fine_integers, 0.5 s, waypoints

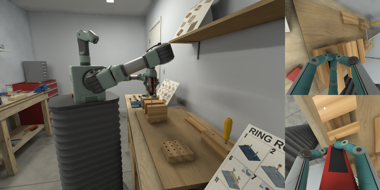R 429 -130 275, -4 -2 -100, 32 -95 0, 33, tips 0 -18 144, 28 -3 142, -17 21 145. L 618 76 161, 4 -72 -70, 3 -69 72, 0, tips 0 10 147, 6 -2 144, -8 -1 146. Base. Camera -116 -954 462, 49 84 -22, 86 -50 -1
42876,-12971,27478,30889,5010,-641,3259,0,-1807,14390,2821,-281,14212,-1672,2053,14533,61790,7566,16072,23389,601,290,0,0,968,14675,551,-187,14449,-775,-72,14572,0,0,0

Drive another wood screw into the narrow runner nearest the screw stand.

42991,-13116,26021,30992,4796,-812,2897,0,1601,11735,-1921,-1215,10664,2485,-1302,9960,61878,7570,15696,23437,629,250,0,0,567,14458,359,-301,14429,-452,-110,14363,1,9,0
